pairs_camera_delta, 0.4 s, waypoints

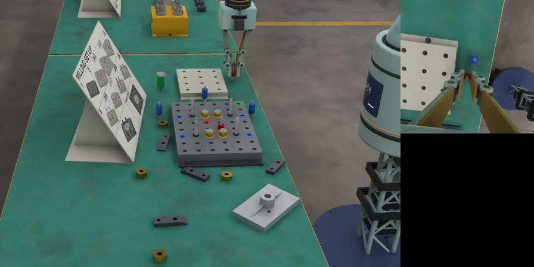R 119 -231 2118, -3 86 50, 99 -2 11, 16. Camera 904, 3 -86 -50

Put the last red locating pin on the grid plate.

position x=-11 y=-19 z=-67 rotation rx=+0.1 ry=-0.5 rz=+0.0 grip=-16
